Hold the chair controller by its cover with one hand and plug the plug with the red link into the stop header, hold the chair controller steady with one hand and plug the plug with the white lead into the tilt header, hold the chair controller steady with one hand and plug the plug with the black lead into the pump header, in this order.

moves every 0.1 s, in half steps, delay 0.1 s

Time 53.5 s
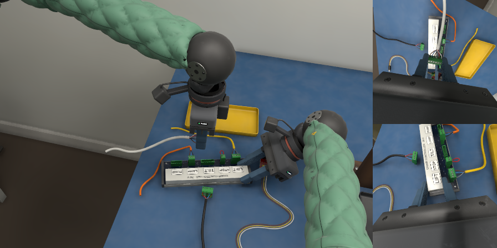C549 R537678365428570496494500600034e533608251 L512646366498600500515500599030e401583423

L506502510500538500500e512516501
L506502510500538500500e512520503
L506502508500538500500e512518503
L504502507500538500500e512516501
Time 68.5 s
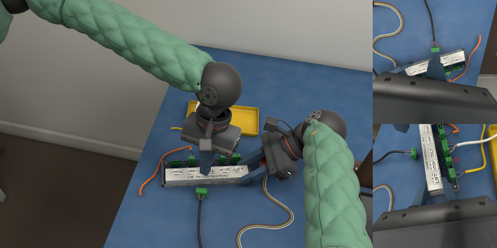C549 R537678365429570496494499600033e533608251 L514662356494598480411504545000e406589424

hold
R499496498500500500500 L499502498498494501533
L498510499495488503500
L496520501493478504500
L496528501490470506500
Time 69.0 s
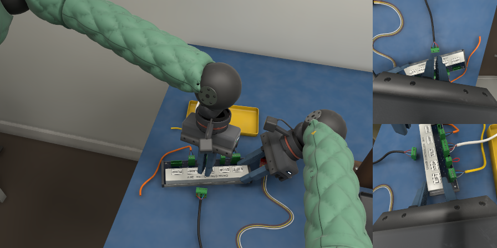C549 R537678365429570496494499600033e533608251 L514663356493597478409503541017e406590424

L496532501490468508500
L498530501490468508500
L498522499492474506500e505520504
L499514498495484503500e506512502
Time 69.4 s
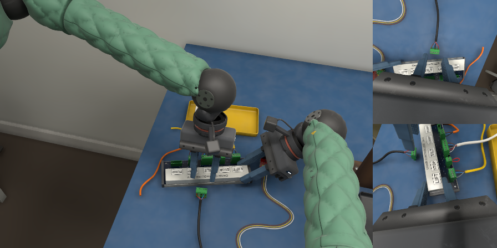C549 R537678365429570496494499600033e533608251 L514670356494595469402501520033e404595426

L499506498498492501500
hold
hold
hold
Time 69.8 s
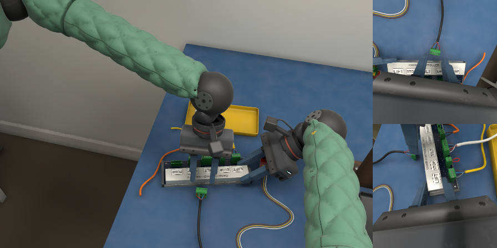C549 R537678365429570496494499600033e533608251 L513672356495594466401499512033e403596427

L499498496
L498504491
L497510487
L498514483498500499500
L498516483
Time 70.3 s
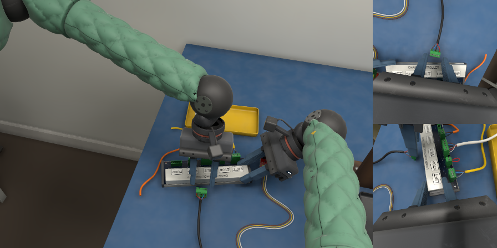C549 R537678365429570496494499600033e533608251 L513674355495594466401499512033e404596427

L497518487
L497516489
L496514491
L498510493
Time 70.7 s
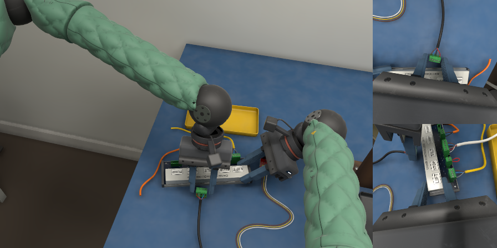C549 R537678365429570496494499600033e533608251 L513678353495594465401500512033e405598427

L499506496
hold
hold
hold
L499496498501500498467
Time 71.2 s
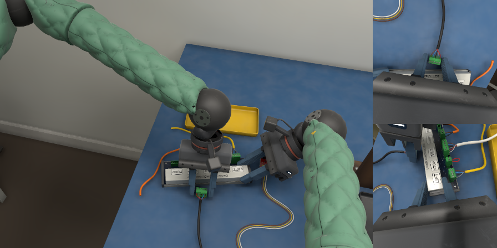C549 R537678365429570496494499600033e533608251 L513680352495594466401500512033e405599427

hold
hold
hold
hold
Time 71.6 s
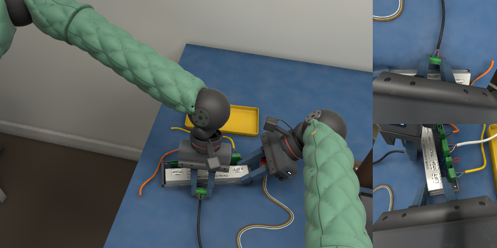C549 R537678365429570496494499600033e533608251 L513680352496594466401500512025e405599427

hold
L499492498
L499484498
L499470498502500501500e510492494
L499456498502502501500e510486492
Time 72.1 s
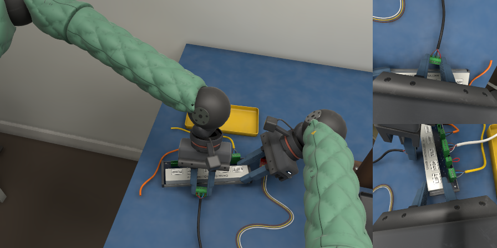C549 R537678365429570496494499600033e533608251 L513678352496594466401500512025e405599427

L498448501504510499500e508486494
L495448505507520496500e506482493
L492452508510528494500
L492454508512532493500
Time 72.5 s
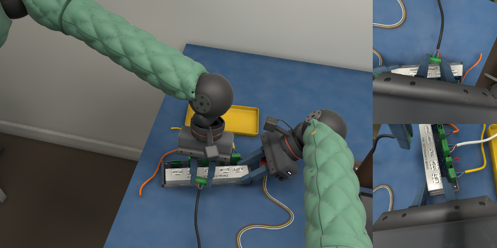C549 R537678365429570496494499600033e533608251 L512668353495595470402502522025e404594426

L491454510514534493500
L491454510516536494500
L491454510514536493500
L493454511515536492500e506480491
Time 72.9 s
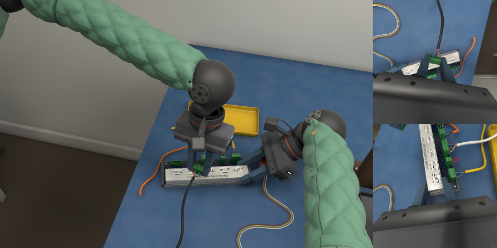C549 R537678365429570496494499600033e533608251 L511659356493598481411503546025e403589425

L493454511515536492500
L493452511514536493500
L491456510514536493500
L493458511512536493500
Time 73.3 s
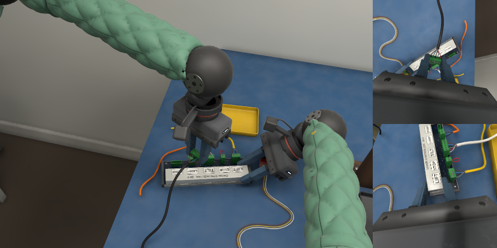C549 R537678365429570496494499600033e533608251 L509650359496600493427502568025e402584424

L494466509510536494500
L492476508507536496500e500500500
L492488508504538499500e499504502
L492494508502538501500e501512504
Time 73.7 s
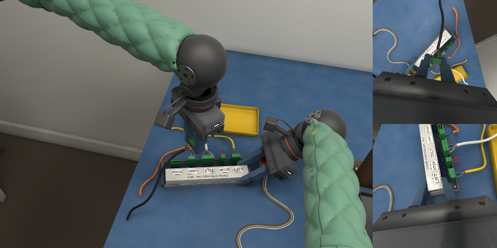C549 R537678365429570496494499600033e533608251 L508644361499600500448500585025e399582424

L492498508500540500500e500518506
L490498506500540500500e500518506
L490500506500538500500e500518506
L490500508500538500500e500518506
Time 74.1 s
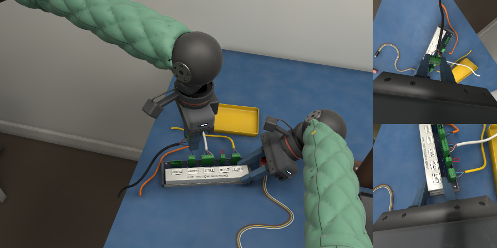C549 R537678365429570496494499600033e533608251 L506644363499600500475499597025e397584425

L492498508500538500500e500518506
L492498508500540500500e500518506
L492498506500540500500e501516504
L490498508500540500500
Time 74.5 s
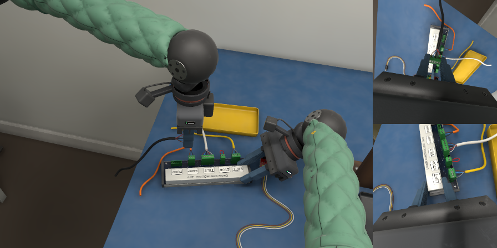C549 R537678365429570496494499600033e533608251 L505645365499600500503500600025e395586426

L490498508502538501500
L490498508502538501500
L492500506500540500500
L492498506500540500500e496512505
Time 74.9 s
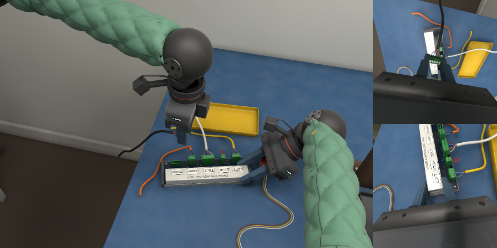C549 R537678365429570496494499600033e533608251 L503645368499600501532499595025e393589428

L490498508500538500500
L490498508500538500500
L492498508500538500500
L492498508501538498500
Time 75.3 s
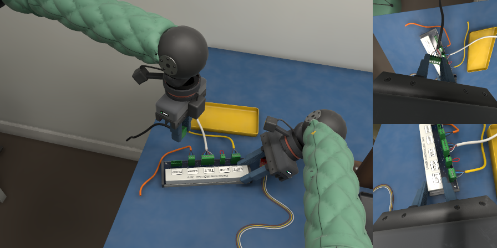C549 R537678365429570496494499600033e533608251 L501646370499600501557500582025e390591429

L492500506500540500500e499512504
L490500506500540500500e499508502
L490496508500540500500
L490498508500540500500
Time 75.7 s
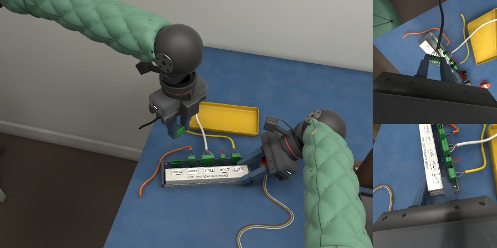C549 R537678365429570496494499600033e533608251 L499646372500600501578499562025e388592430

L492504506500538500500
L495514505502538501500
L495530503502540501500
L496546499500540500500e507526504
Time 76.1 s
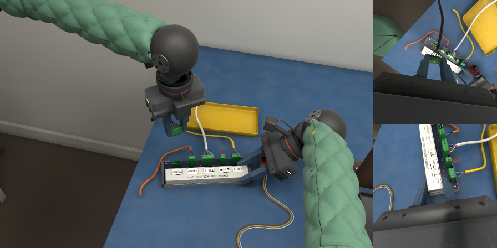C549 R537678365429570496494499600033e533608251 L498649373500600501593499537025e386595431

L497554497500538500500e507530506
L499556498501534498500e509530505
L501554498501526498500e512528503
L499550498500516500500e512528503
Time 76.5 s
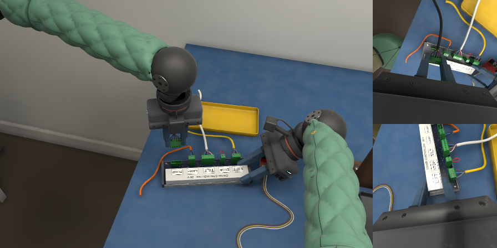C549 R537678365429570496494499600034e533608251 L498661374501600501599499511025e386600432

L499544498500508500500e514526502
L499536498e510516501
L499526496e510514501
L499514496
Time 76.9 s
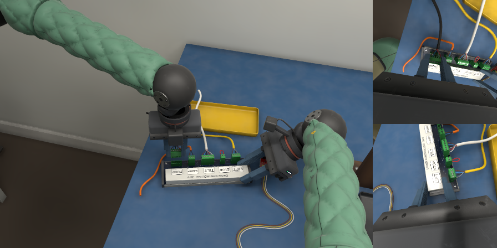C549 R537678365429570496494499600033e533608251 L498670374501600501600499506025e387604433

L499508498
hold
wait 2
L501498496500502500500
L502500494
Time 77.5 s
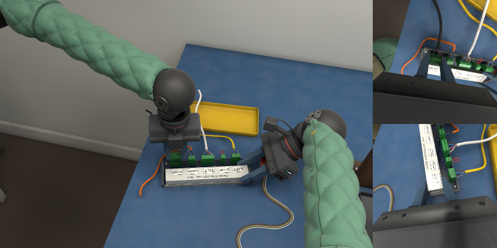C549 R537678365429570496494499600034e533608251 L498672374501600501600499506025e387605433

L502502494
L500502494499502502500
L499506496
L499508496
